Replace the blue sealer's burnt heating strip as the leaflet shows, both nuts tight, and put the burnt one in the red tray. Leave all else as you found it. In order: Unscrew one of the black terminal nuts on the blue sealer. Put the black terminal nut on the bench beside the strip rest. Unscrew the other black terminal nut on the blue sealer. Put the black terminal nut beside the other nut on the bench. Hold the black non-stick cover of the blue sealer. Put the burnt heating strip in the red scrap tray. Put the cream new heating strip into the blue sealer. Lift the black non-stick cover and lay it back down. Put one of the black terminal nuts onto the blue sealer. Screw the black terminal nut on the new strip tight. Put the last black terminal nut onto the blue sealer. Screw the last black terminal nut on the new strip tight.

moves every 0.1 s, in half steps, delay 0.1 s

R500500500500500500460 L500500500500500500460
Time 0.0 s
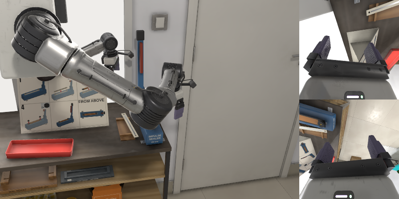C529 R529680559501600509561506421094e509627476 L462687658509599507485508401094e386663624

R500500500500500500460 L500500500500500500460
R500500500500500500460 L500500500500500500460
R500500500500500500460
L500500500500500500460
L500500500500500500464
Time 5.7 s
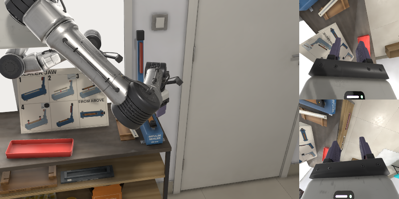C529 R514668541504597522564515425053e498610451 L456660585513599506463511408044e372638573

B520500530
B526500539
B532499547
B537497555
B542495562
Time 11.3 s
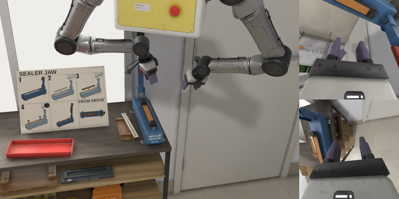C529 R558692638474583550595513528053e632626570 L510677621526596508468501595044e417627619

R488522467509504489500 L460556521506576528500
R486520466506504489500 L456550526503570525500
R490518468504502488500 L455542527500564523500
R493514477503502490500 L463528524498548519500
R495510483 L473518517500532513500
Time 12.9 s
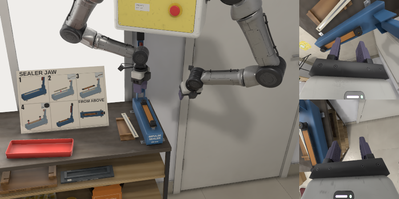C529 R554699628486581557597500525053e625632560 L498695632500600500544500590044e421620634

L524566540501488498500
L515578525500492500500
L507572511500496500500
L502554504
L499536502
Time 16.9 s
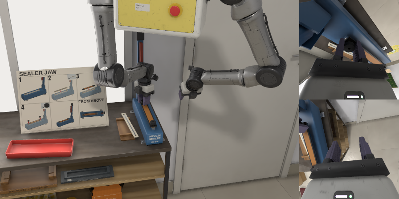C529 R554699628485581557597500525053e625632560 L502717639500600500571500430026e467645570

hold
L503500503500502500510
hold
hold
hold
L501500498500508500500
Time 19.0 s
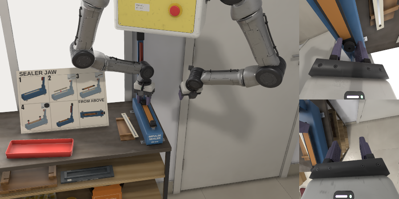C529 R554699628485581557597500525053e625632560 L502716640500600501410500543036e434639607

L500500500498618499500
L500500500500620500500
L502498501500620500500e500470564
L500498500500620500500
L499500502500610500500
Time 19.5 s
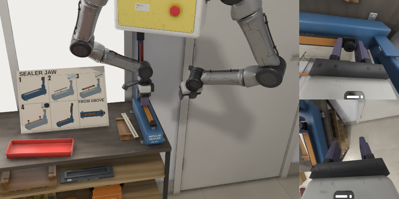C529 R554699628486581557597500525053e625632560 L502716640501600500495500600036e432632623

L498500499500572500500
hold
hold
hold
L502500501500500500479
hold
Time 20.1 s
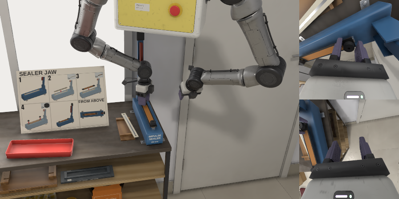C529 R554699628485581557597500525053e625632560 L502716640501600500537500593036e432628630

hold
hold
hold
L500500500
hold
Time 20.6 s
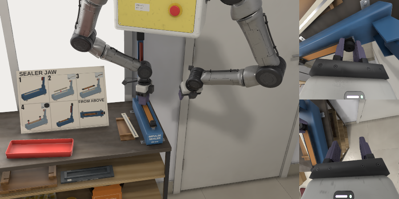C529 R554699628485581557597500525053e625632560 L502716639500600500537500593026e433628630

hold
L502500501500474500500
L502500501500428500500
L502500501500394500500
L500500500500382500500
L500500500500380500500e502526447
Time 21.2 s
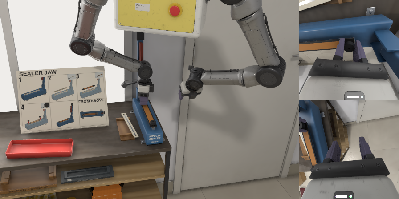C529 R554699628485581557597500525053e625632560 L502716639500600500495500600026e432631624

L503500500500380500500
L503500500500380500500
L503500500500380500500
L503500500500380500500
L503500500500380500500e525522438
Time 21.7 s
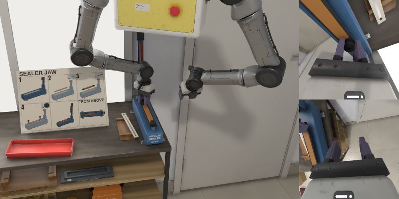C529 R554699628485581557597500525053e625632560 L502716640500600500409500542026e433638609

L503500500500380500500
L504500498500380500500
L506500499500380500500
L506500499498382499500e549516437
L504500501498382499500
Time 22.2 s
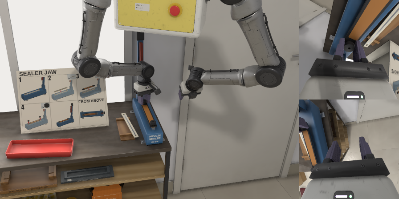C529 R554699628485581557597500525053e625632560 L502716640500600500420500440026e442643591

L504500501498380499500
L506500502500380500500e568506442
L506500502500380500500
L506500502501380498500
L506500502501380498500e582494456
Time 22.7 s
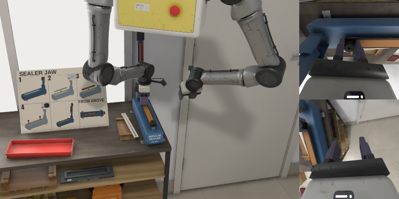C529 R554699628485581557597500525053e625632560 L502716639500600500515500401026e458645576

L505500504501406498500
L505502504501452498500
hold
hold
hold
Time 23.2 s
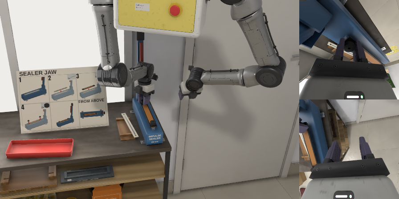C529 R554699628485581557597500525053e625632560 L502716639500600500572500430026e471644569

L502500501500500500500
hold
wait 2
L502500501500502500510
hold
hold
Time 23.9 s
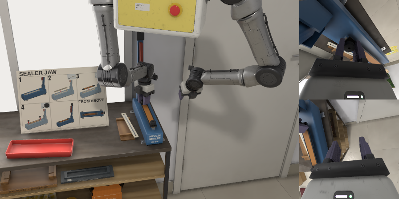C529 R554699628485581557597500525053e625632560 L502716639500600500572500430026e471644569

L500500500500500500500
L500500500500518500500
L502500501501564498500
L502500501501602498500e427508539
L500500500500618500500
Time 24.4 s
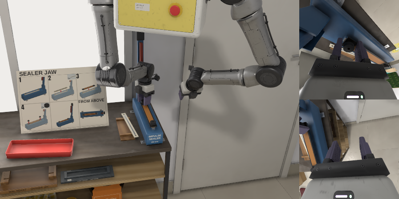C529 R554699628486581557597500525053e625632560 L502716640500600500557500418036e467645570

L500502500500620500500
L500502500500620500500e427496562
L500500500500620500500
L497500500500620500500
L500500500498620499500
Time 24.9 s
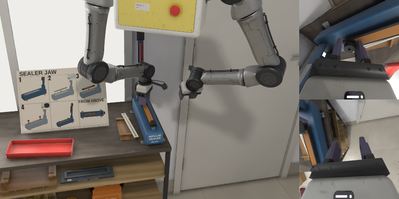C529 R554699628485581557597500525053e625632560 L502716640500600501456501410036e448645584

L500500500497620500500e452484572
L499500502500620500500
L499500502500618500500
L500500500500618500500
L502500501500620500500e479474570
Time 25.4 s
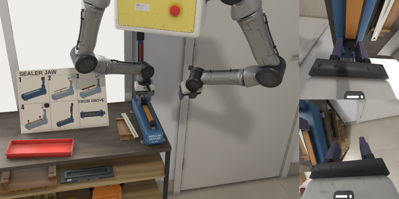C529 R554699628485581557597500525053e625632560 L502716640500600501400500497036e436640601

L500500500499620502500
L500500500499618502500
L500500500498618499500
L500498500498620499500
L499498502500620500500
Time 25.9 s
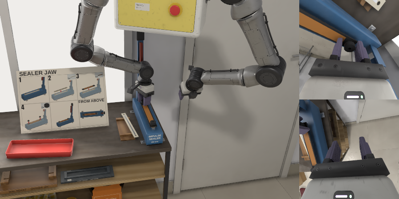C529 R554699628485581557597500525053e625632560 L503717640500600500450500587036e432634618

L500500500500620500500
L500500500500602500500e507474552
L500500500500556500500
L500500500500518500500
hold
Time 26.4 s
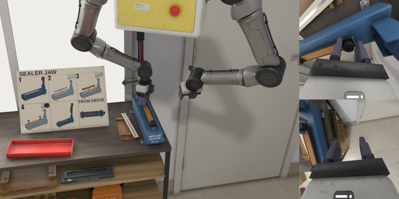C529 R554699628485581557597500525053e625632560 L502716640500600501536499593036e433628631

hold
L502500501500498500480
L500500500
hold
hold
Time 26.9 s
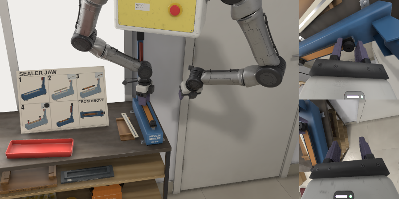C529 R554699628485581557597500525053e625632560 L503716640500600500537500593036e433628631

hold
hold
L502500501500482500500
L502500501500438500500
L502500501500400500500
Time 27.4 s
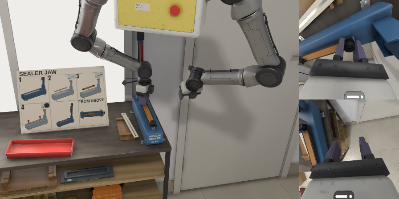C529 R554699628485581557597500525053e625632560 L502716639500600500533500594026e433628630

L502500501500384500500
L502500501500380500500
L502500501500380500500
L502500501498380499500e509524445
L502500501498380499500
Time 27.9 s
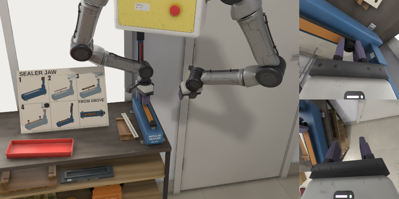C529 R554699628485581557597500525053e625632560 L502716640500600500439500579026e433635616

L502500501500380500500
L502500501500380500500
L502500501500380500500
L502500501501380498500e530520437
L503500500501380498500
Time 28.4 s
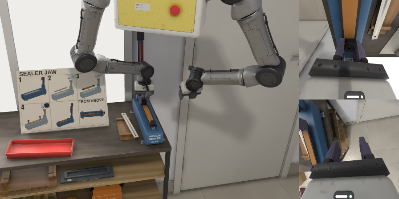C529 R554699628485581557597500525053e625632560 L502716640500600500401500483026e438641599

L504500501500382500500
L504500501500382500500
L504500501501380498500e556510437
L504500501501380498500
L503500503501380498500
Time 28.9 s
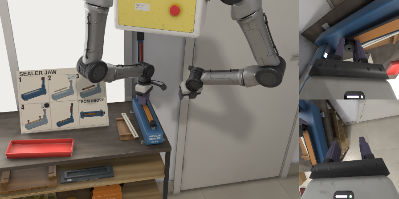C529 R554699628485581557597500525053e625632560 L502716639500600500468500405026e450645583

L503500503500380500500e577500446
L503500503500380500500
L503500503500398500500
L503500503500444500500
L503500503500482500500
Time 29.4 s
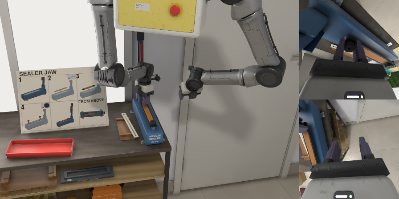C529 R554699628485581557597500525053e625632560 L502716639500600499566500424026e469644569

hold
hold
L503500503501502498510
Le492502504
hold
